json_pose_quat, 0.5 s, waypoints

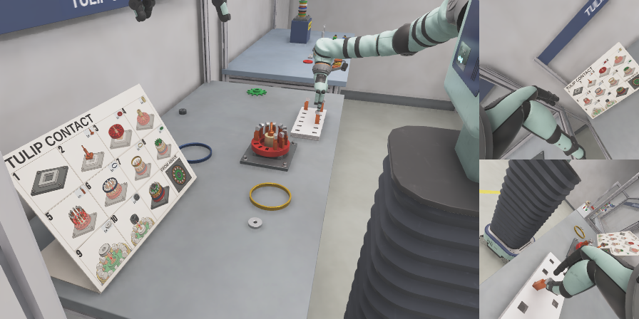R 341 -525 85, -1 -1 -100, 2 100 -1, 7, tips 13 25 105, 13 53 106, 5 37 62. L 465 276 501, 0 0 -100, -99 -14 0, 81, tips 13 10 103, 18 -89 104, 3 -89 105. Base. Camera 266 684 563, 25 -82 -51, -95 -30 1
{"right": {"position": [0.341, -0.525, 0.085], "rotation": [0.004, -0.010, -1.000, 0.004], "gripper": 0.007, "thumb": [0.013, 0.025, 0.105], "index": [0.013, 0.053, 0.106], "middle": [0.005, 0.037, 0.062]}, "left": {"position": [0.465, 0.276, 0.501], "rotation": [0.001, -0.754, 0.657, 0.000], "gripper": 0.081, "thumb": [0.013, 0.010, 0.103], "index": [0.018, -0.089, 0.104], "middle": [0.003, -0.089, 0.105]}, "base": [0.000, 0.000, 0.000]}

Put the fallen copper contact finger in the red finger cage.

{"right": {"position": [0.343, -0.525, 0.075], "rotation": [0.004, -0.011, -1.000, 0.004], "gripper": 0.000, "thumb": [0.013, 0.031, 0.105], "index": [0.014, 0.047, 0.106], "middle": [0.005, 0.037, 0.063]}, "left": {"position": [0.466, 0.276, 0.501]}}
